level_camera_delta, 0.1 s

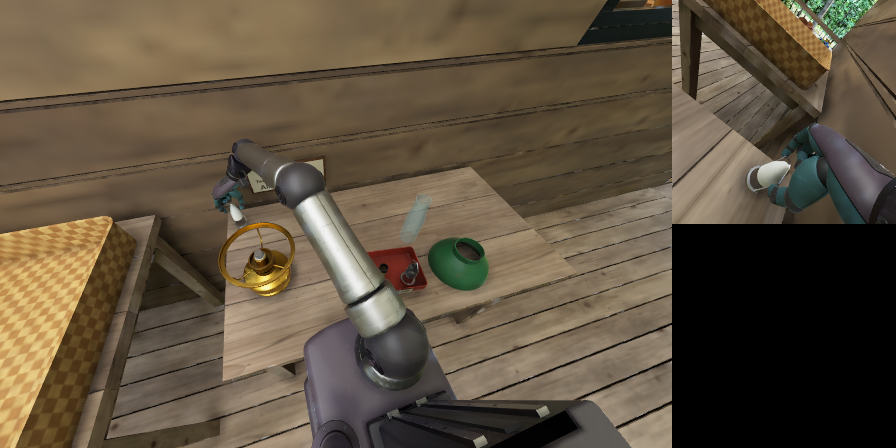R -381 619 555, 0 100 0, -94 0 -33, 28, tips 15 16 124, 15 74 125, 6 44 66, -9 41 60, -21 40 54. Base. Head -17 52. Camera 729, 0 79 62, 100 0 0

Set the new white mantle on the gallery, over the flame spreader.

R521449489500504500485t500507499i501494499m500500500r499501499l500500499 E500500
